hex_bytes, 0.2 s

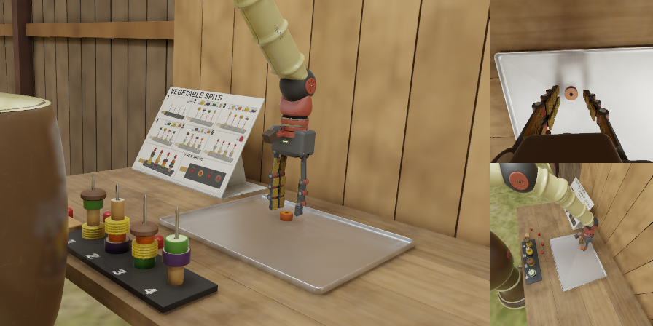R 119 329 1101, -1 100 -1, 72 0 -70, 53. Base. Camera 372, 1 21 98, 100 -5 0

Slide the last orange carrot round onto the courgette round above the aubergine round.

7FE7FD88D800800800A6A800800800
